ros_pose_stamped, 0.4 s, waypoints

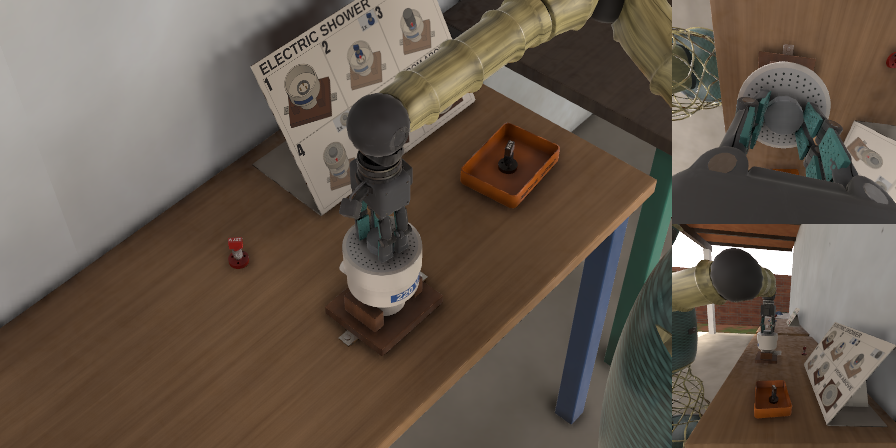R 588 97 185, 0 0 -100, 99 -14 0, 45. Camera -162 826 1388, 51 -43 -75, -69 -72 -5
pose: {position: {x: 0.5884, y: 0.0968, z: 0.1852}, orientation: {x: 0.757, y: 0.654, z: 0.000, w: 0.002}}
gripper: {position: 0.0451}

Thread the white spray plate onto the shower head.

pose: {position: {x: 0.5878, y: 0.0977, z: 0.1831}, orientation: {x: 0.904, y: 0.427, z: 0.000, w: 0.001}}
gripper: {position: 0.0353}
